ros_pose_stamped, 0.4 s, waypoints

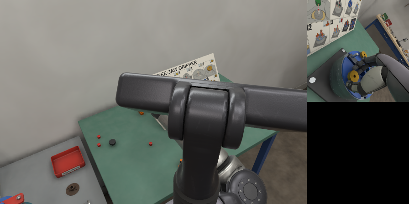R 501 -356 965, -1 0 -100, -2 -100 0, 26, tips 13 20 104, 21 60 105, 5 58 105, -9 35 48. Base. Camera -73 125 1721, 68 -35 -64, -50 -87 -5
pose: {position: {x: 0.5008, y: -0.3561, z: 0.9645}, orientation: {x: 1.000, y: -0.012, z: -0.003, w: 0.001}}
gripper: {position: 0.0259}
thumb: {thumb_x: 0.0132, thumb_y: 0.0203, thumb_z: 0.1041}
index: {index_x: 0.0205, index_y: 0.0598, index_z: 0.1054}
middle: {middle_x: 0.0049, middle_y: 0.0578, middle_z: 0.1046}
ring: {ring_x: -0.0090, ring_y: 0.0348, ring_z: 0.0484}
base: {forward: 0.0000, left: 0.0000, turn_left: 0.000}

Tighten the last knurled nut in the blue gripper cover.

pose: {position: {x: 0.5005, y: -0.3545, z: 0.9648}, orientation: {x: 0.978, y: 0.209, z: 0.001, w: -0.001}}
gripper: {position: 0.0218}
thumb: {thumb_x: 0.0133, thumb_y: 0.0201, thumb_z: 0.1041}
index: {index_x: 0.0199, index_y: 0.0555, index_z: 0.1056}
middle: {middle_x: 0.0049, middle_y: 0.0582, middle_z: 0.1047}
ring: {ring_x: -0.0080, ring_y: 0.0334, ring_z: 0.0553}
base: {forward: 0.0003, left: -0.0002, turn_left: 0.000}
